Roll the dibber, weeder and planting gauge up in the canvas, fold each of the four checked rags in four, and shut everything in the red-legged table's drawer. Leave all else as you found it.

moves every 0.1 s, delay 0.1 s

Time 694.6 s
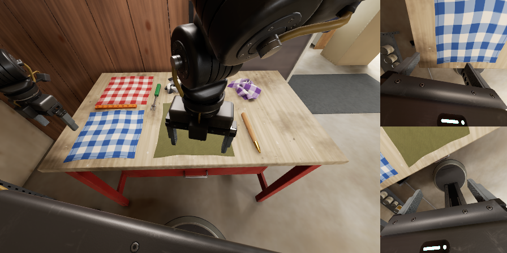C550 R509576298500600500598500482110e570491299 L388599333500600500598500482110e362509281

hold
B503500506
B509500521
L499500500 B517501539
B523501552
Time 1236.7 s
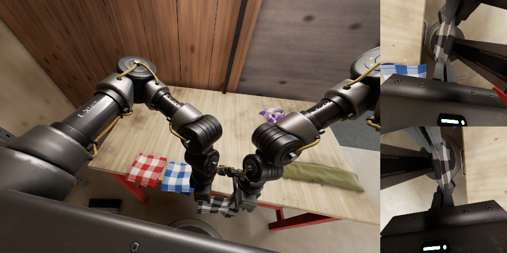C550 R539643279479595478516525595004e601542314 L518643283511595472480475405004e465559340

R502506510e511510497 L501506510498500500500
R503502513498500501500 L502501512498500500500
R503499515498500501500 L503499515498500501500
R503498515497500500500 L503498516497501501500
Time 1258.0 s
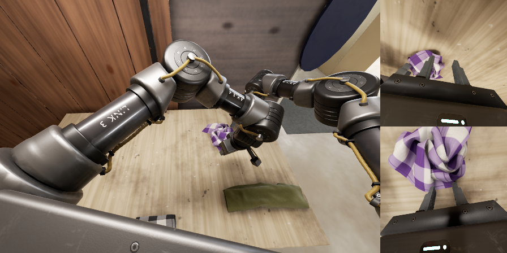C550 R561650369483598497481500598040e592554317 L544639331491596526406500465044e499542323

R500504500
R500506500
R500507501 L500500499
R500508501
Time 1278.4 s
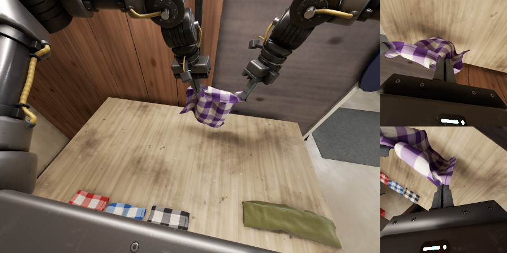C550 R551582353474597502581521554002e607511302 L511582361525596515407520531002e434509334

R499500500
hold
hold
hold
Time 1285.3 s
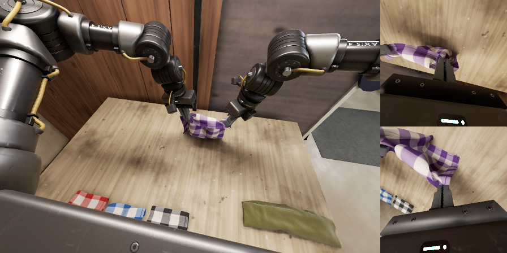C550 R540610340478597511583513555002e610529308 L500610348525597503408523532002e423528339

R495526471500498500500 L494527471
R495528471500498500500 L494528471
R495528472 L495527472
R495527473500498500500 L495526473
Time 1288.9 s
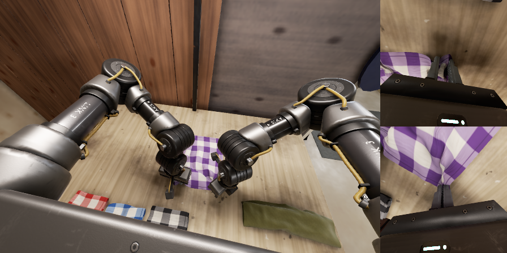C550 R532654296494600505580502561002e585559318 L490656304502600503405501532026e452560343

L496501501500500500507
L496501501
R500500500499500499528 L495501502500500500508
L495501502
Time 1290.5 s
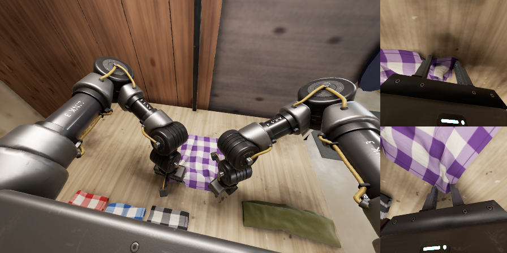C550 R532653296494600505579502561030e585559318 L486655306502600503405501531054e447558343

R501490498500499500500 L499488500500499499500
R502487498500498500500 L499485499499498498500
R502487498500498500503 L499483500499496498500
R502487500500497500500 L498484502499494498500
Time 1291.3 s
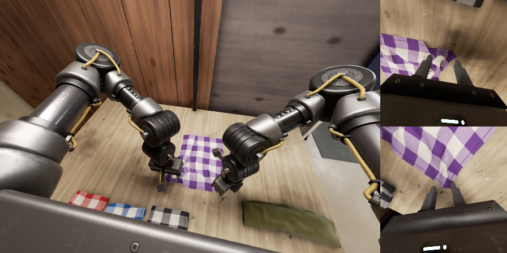C550 R534645296493600505574502567034e589551318 L484645307507600502402507516064e438549344

R506496508500493501503e513493497 L494495511498483499505
R506496508500493501500 L495495511498482498500
R507496508500493501500 L495495511497483498505
R506496508500493501500 L494495511497483498500
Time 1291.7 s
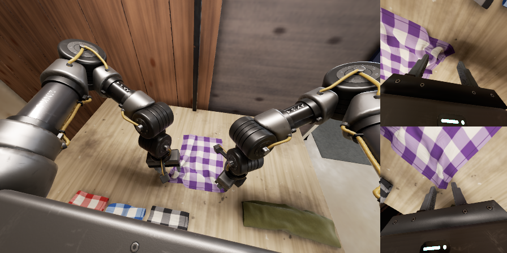C550 R536643300491600504567503574037e595549316 L482643312509600501401509491075e430547343

R506496508501493501504 L494495511497482499504e483493497
R506496508501493501500 L494496511497482499500e483493497
R507496508500493501500 L495495511498482499505
R506496509500493502500 L495495510497483499500
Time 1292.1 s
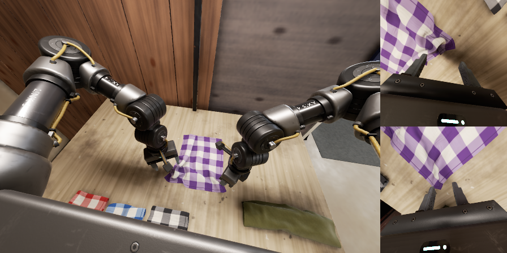C550 R539642303490599504559503580041e600547314 L479641317511599499406510466084e422545342

R506496509501493502503 L495495511497483499505
R506496509501493501500 L495496512497483499500
R505497509501492500500 L496497511497482499503
R503498510501492500500 L498498510497482499500
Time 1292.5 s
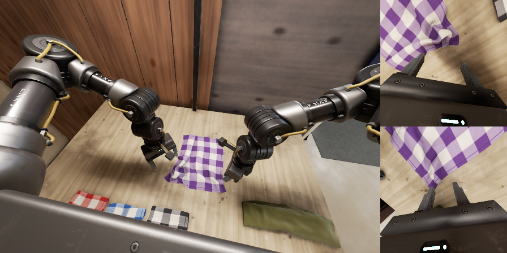C550 R542640307487599503551504586044e605546312 L478639321513599498418509444092e416544340

R502500511501492501500 L501500510498483500500
R501501512501492500500 L503502510498483500500
R500502512501491500500 L505503509498482500504
R498502513501491500500 L505503509497482500500
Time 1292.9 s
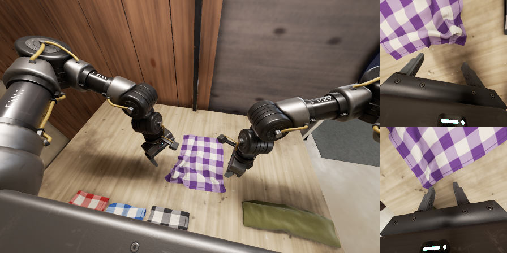C550 R542640311487599503540503592044e607547312 L478640325514599498435507424096e415545340

R498502513501491500500 L505504509497483500500e505500501
R498503513501491500500 L506504509498483501500e507501502
R499503512501491500500 L506503509498483501504e505501502
R500502511501492500500 L505503508498484500500
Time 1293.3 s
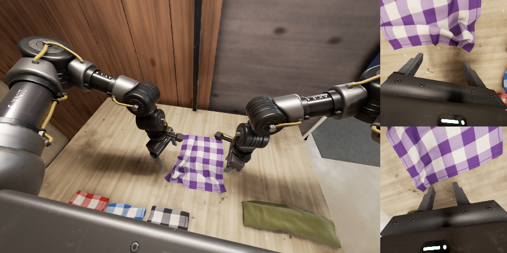C550 R541641317486599502527502596044e606547312 L480641329514599497456504410100e417545341

R499501509501494499500 L504503507498487500500
R499502507501495499500 L503502504499491500500
R499501505501497500500 L502500503500494500500
hold
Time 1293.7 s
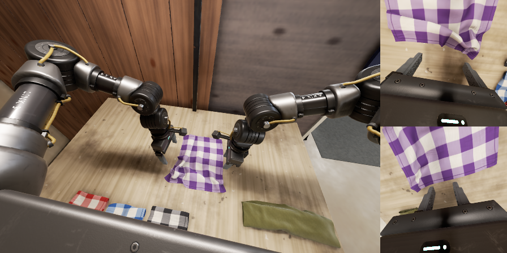C550 R541642320487599502519500598044e605547313 L482642332514599497472501404100e418547341

L501500500
hold
hold
hold
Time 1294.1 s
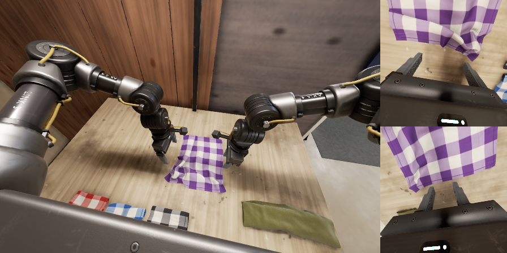C550 R541642321486599502519500598044e605548313 L482642332514599498473502404100e418547341

R499501500 L502501501499500499500
R498503501500500499500 L505503503499499499503
R496506502500500498500 L508506506499498497500
R493509504500500497500 L512508508499497495506
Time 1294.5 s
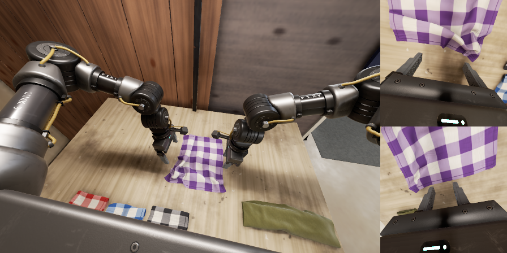C550 R540643321487599502519500598044e603548313 L483643333515599497474501403103e418549341

R492511505499500496500 L515510510498497494500
R491512505499499495500 L517511512498497493504
R492513505499500495500 L517512512498497493500
R492513504499500496500 L515511511499497494500
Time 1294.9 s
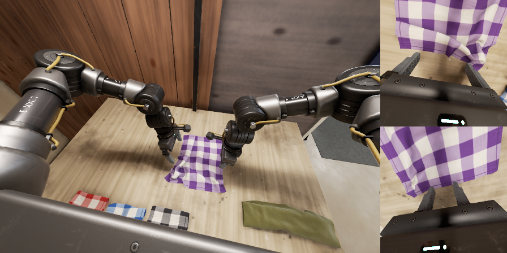C550 R537648323493600501518500598044e595551316 L490648337524597495478500402110e418555341

R494512503500500497500 L512511507499498495500
R496511502500500497500 L509511504499498496500
R498510501500500497500 L505510503
R498509500 L502510501
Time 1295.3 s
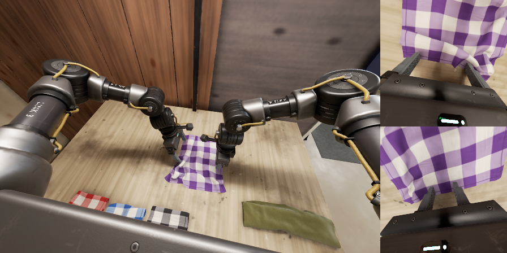C550 R535653324498600500518500598044e589554318 L494652340530595494481500402110e418560340

R499508500500500499500 L500509501
R500506500500500499500 L500507500
R500505500 L499505500
R500503500e496499501 L498503500
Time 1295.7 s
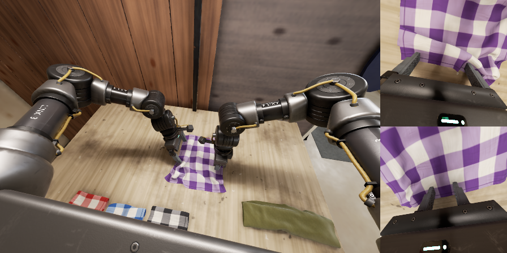C550 R535656324500600500518500598044e587556318 L495656340530595494481500402110e418562340

R500502500 L495502500
L493503501
L490503502e494496499
L488503503e491497498
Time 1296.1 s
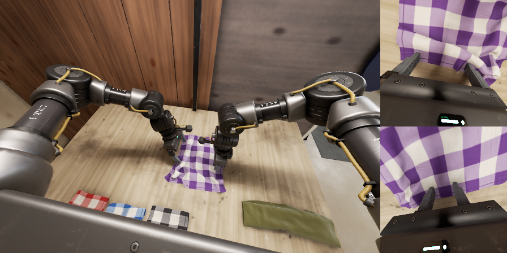C550 R535656325500600500518500598044e586555318 L493655341531595494482500402110e416561340

L486503503e489499497
L485503502
L485503502
L485503502
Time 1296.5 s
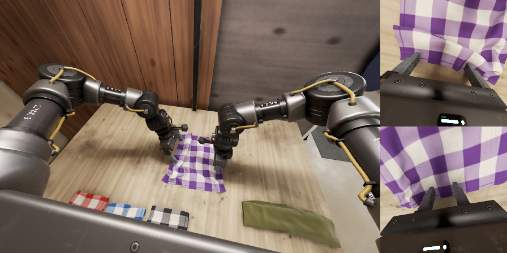C550 R535656324500600500518500598044e586555318 L488655342531595494482500402110e412561339

L485503503
L485503503
L485503503
L485503502
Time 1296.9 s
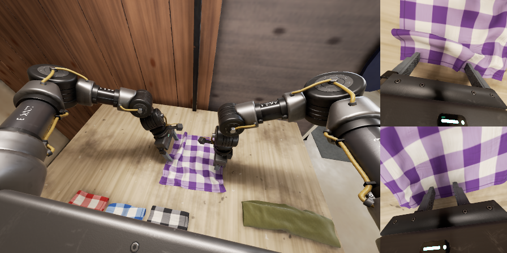C550 R535656325500600500518500598044e586555318 L483655343531595494481500402110e407560337

L486503503
L487503502
L489502502
L491502501500500501497
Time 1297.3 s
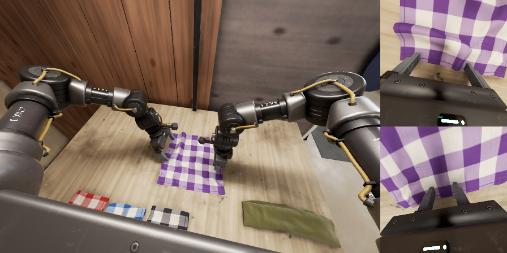C550 R535656325500600500518500598044e586555318 L478655344531595494482500402110e403560336

L494500501500500502508
L495498500501500503490
L497494498501500505490
L498490496501500506490
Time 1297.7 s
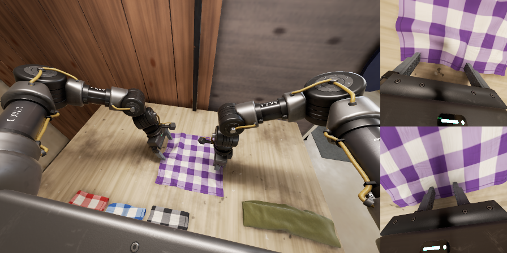C550 R535656324500600500518500598044e586555318 L475655343528596495482500402108e403558336

L499489496501500507474
L498490497501500507500
L498492497501500505500
L499494498501500503500e507491503
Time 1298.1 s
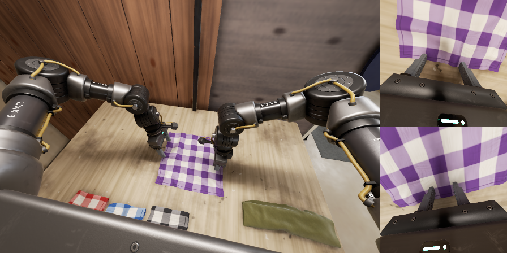C550 R535656324500600500518500598044e586555318 L475651342519598496482500402079e408554338

hold
hold
hold
L500501499500500501500
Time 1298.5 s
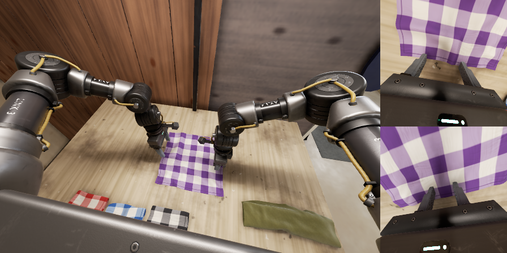C550 R535656324500600500518500598044e586555318 L474649341517598497482500402079e409552338

L501502497500500502484
L503503494500500504500
L504504492501499506468
L505505490501499507500
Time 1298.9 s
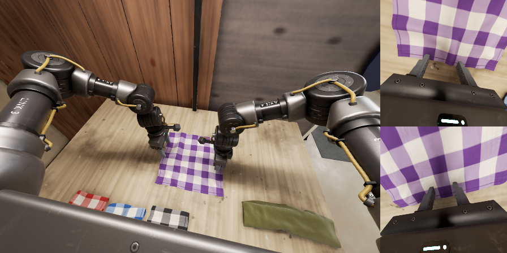C550 R535656324500600500518500598044e586555318 L475651339512599498482500402052e413552340

L505505489501499507491
L504506490501499506500
L504507492501500505500
L503507495501500504500
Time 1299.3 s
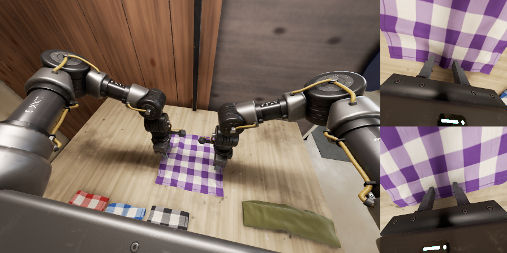C550 R535656324500600500518500598044e586555318 L477653335504600499483500401043e422553342

L502506497501500503500
L501504498500500502500
L500503498
L500505499
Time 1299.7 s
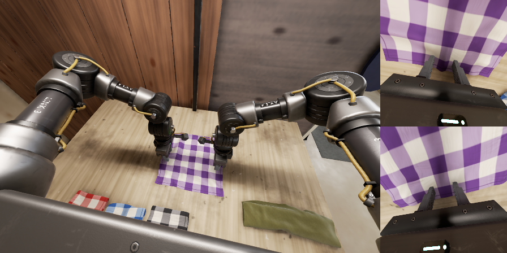C550 R535656324500600500518500598044e586555318 L478655334500600500483500401043e426555343

L500506500
hold
L500502501500500500497
R500502500500500500496 L500502501500500500494
hold
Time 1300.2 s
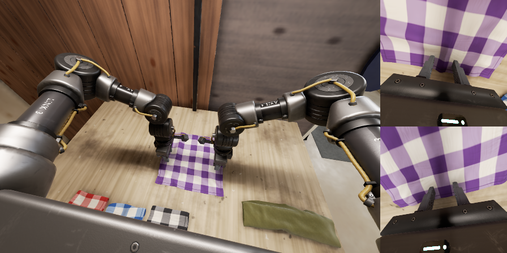C550 R535656325500600500518500598044e586555318 L478656334500600500483500401043e426556343

R500502500500500500496
L500502500
R500502500500500500495 L500502500500500500495
hold
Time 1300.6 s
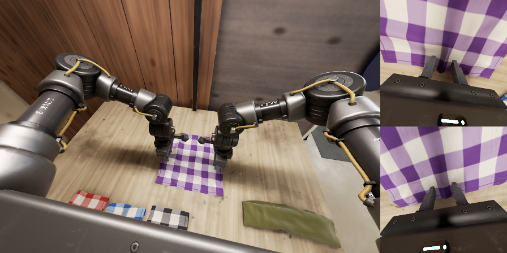C550 R535656324500600500518500598036e586555319 L478656334500600500483500401033e426556343

hold
hold
R501502500500500500495 L500502500500500500496
hold
hold
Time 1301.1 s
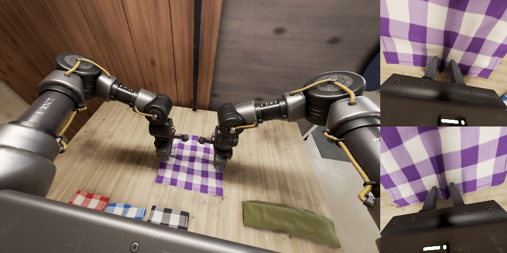C550 R535656324500600500518500598031e586555318 L478656334500600500483500401029e426556343

hold
R501502500500500500495 L500502501500500500495
hold
hold
hold
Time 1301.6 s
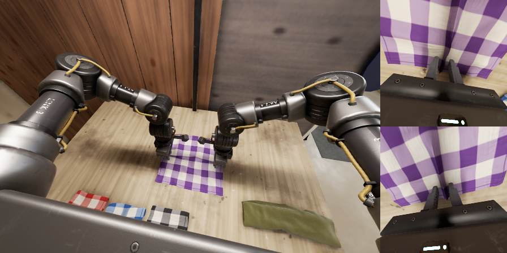C550 R535656324500600500518500598026e586555318 L478656334500600500483500401024e426556343

R501502501500500500496 L500502500500500500495
hold
hold
hold
R500502500500501500495 L500502501500500500495
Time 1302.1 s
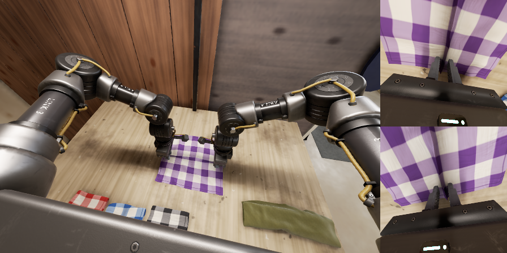C550 R535656324500600500518500598022e586555318 L478656334500600500483500401019e426556343

hold
R500502500500500500500
hold
R501502500500500500495 L500502500500500500493
L500502500500500500493
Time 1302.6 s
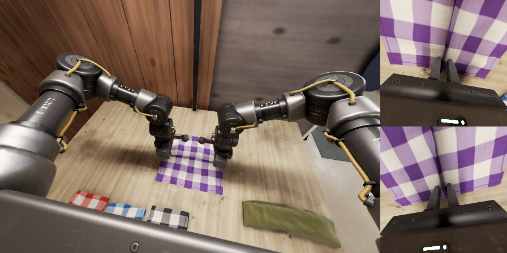C550 R535656324500600500518500598012e586555319 L478656334500600500483500401008e426556343

L500502501500500500495
hold
hold
hold
L500502500
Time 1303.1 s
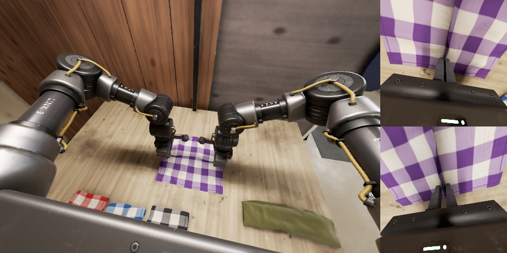C550 R535656324500600500518500598012e586555318 L478656334500600500483500401002e426556343

hold
R501502501500500500494
R501502501500500500494
hold
R500502500500500500495
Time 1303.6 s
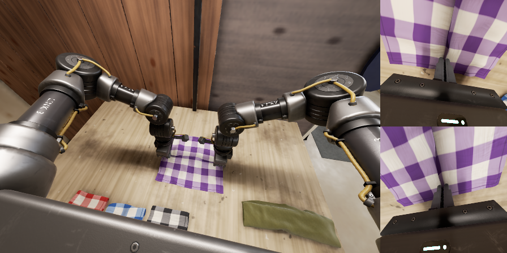C550 R535656324500600500518500598004e586555318 L478656334500600500483500401002e426556343

hold
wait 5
R501501500 L500501500
R501498500 L500499500
R500494500 L500494500
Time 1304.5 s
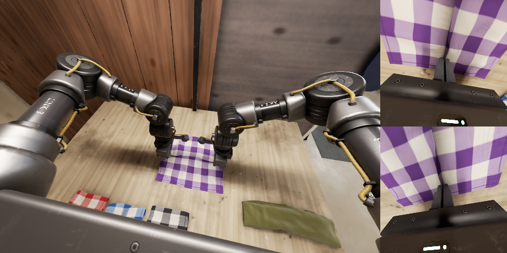C550 R535656324500600500518500598002e586555318 L478656334500600500483500401002e426555343

R500490500500499500500 L500490500
R500487499 L500486500
R501485499 L500485500
R501483500 L501484501500501500500e499485500
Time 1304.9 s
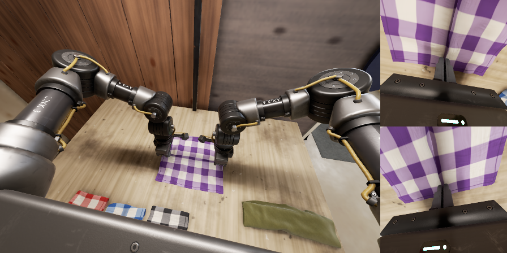C550 R535652324500600500518500598002e587551318 L478652334500600500483500401002e426552342

R502482501 L503482503e502482500
R504482501499501500500 L505481504500502500500
R505480501500502500500 L507480506500502500500
R507479502500503500500 L508479507500503500500
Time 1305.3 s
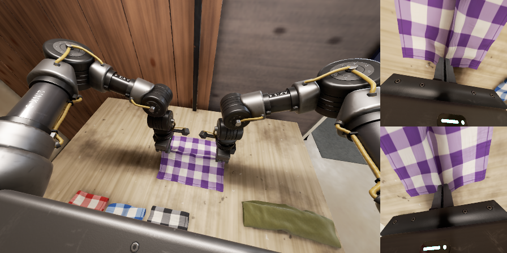C550 R536644324500600500518500598002e590546317 L479644335500600500481500402002e427545342

R507479502500504500500 L509479508500503500500
R508479502500504500500 L509478509500504500500
R508479502500503500500 L509479509500504500500
R508478502500503500500e508480495 L510478509500504500500
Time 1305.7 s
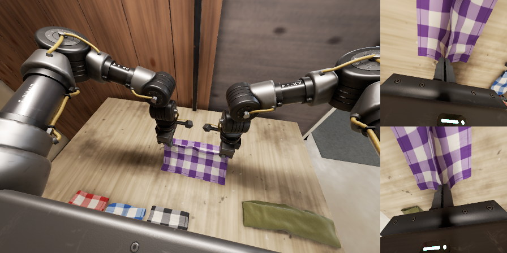C550 R539635325500600500523500597002e594539316 L483635339500600500476500403002e428538342

R508479502500504499500 L510479509500503500500
R509481503500504499500 L511481511500504500500
R510484504500504500500 L513484512501504499500
R513487506501505499500 L516487514502505499500
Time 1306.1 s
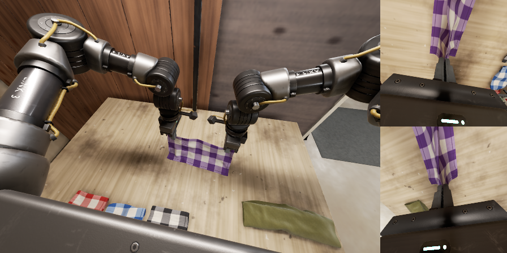C550 R542627327501600500528499596002e597532314 L487627343500600500471500404002e432533342

R514490506502505499500e507485494 L518490515502505499500
R515491507503505499500e505480493 L520491516503505499500
R516491507503505499500e507483493 L520491517503505498500
R515492507503506498500 L520492517503506498500
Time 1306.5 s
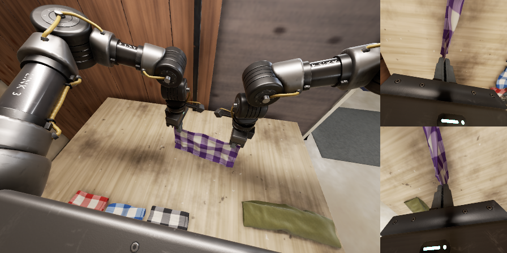C550 R548623329502600503535496594002e600526311 L494623349502600503465504407002e438530341

R516492507503506498500 L520493517503506498500
R516493508503506499500 L520493517504505499500
R516492508503505499500 L520492518504505499500
R516492507503505499500 L520492517503505499500
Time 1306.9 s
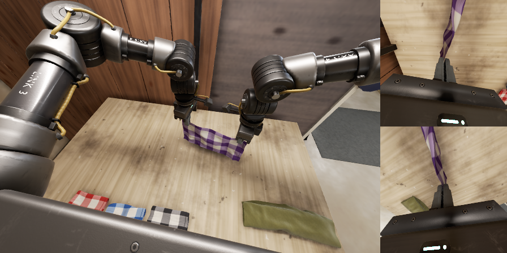C550 R555620332504600507542492590002e604524309 L503620357504600507458508410002e445529341

R515492506503505499500 L519492516503505499500e517493497
R513494506503505499500 L517493515503505499500
R512495505502504499500 L515494513503504499500
R509496504502503499500 L511496509502503499500
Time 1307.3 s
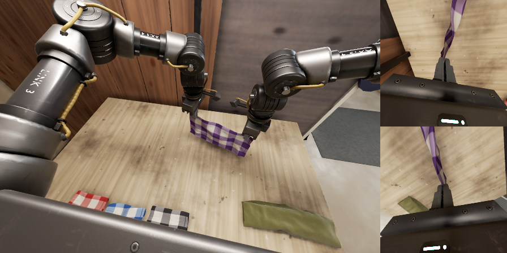C550 R561617335506599511548488587002e607522307 L510617363506599511451512413002e451527340

R505497503501502499500 L506497506501502499500
L503498503
R500499500
hold
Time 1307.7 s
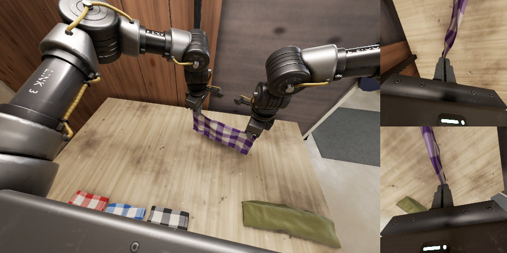C550 R563616336507599512550486585002e608521306 L513616366507599512450514415002e453527340

hold
hold
hold
hold
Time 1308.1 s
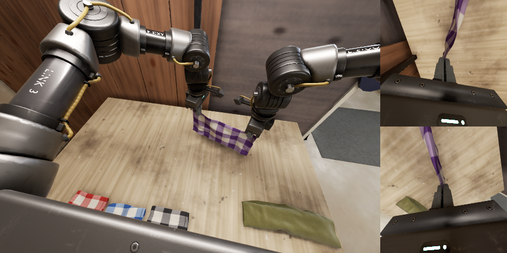C550 R563616336507599512550486585002e608521306 L513616366507599512450514415002e452527340

hold
hold
hold
hold
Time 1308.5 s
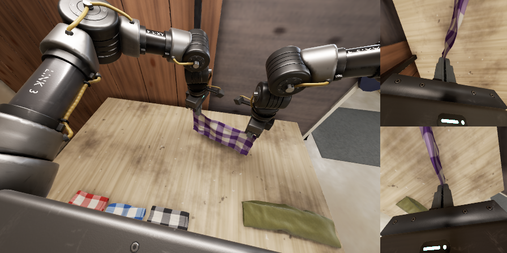C550 R563616336507599512550486585002e608521306 L513616366507599512450514415002e453527340

hold
hold
hold
hold
